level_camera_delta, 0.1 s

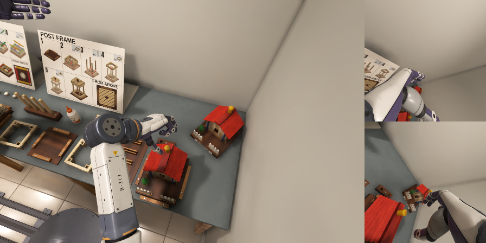R -36 545 292, 50 85 -15, 42 -8 90, 69, tips 15 5 125, 24 89 125, 6 89 125, -9 40 66, -21 39 59. L -366 224 475, 94 -2 -35, -33 -33 -88, 96, tips 15 12 123, 21 -106 124, 4 -106 125, -13 -107 122, -28 -104 102. Base. Camera 766, 2 83 55, 100 -3 0

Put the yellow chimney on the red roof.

R506453487500500500501t500499500i500500500m500501500r500500500l501500500 L500500500 B500500500
